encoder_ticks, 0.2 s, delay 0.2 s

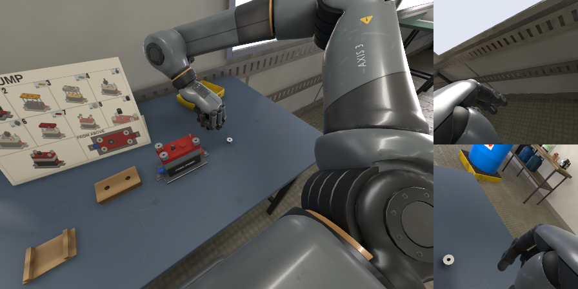R joints 116 66 -116 94 -56 109 5, 445 -218 959, 0 2 -100, -85 -53 -1, 17, tips 16 23 124, 26 69 125, 6 44 75, -13 40 67. L joints -35 59 64 135 61 -101 45, 313 567 1011, 0 1 -100, -70 -71 -1, 96, tips 17 13 122, 29 -106 123, 6 -107 125, -18 -107 121. Torso joints 532. Base. Camera 117 -41 1285, 57 -35 -74, -52 -85 0
3366,2800,732,3121,1410,3284,2109,17,16,23,124,26,69,125,6,44,75,-13,40,67,1646,2723,2780,3579,2736,899,2555,96,17,13,122,29,-106,123,6,-107,125,-18,-107,121,532,0,0,2048

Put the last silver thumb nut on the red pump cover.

3364,2892,705,3293,1083,3176,1719,17,16,24,124,25,68,124,6,44,74,-13,40,67,1646,2722,2781,3580,2736,900,2555,96,17,13,122,29,-106,123,6,-107,125,-18,-107,121,532,0,0,2048
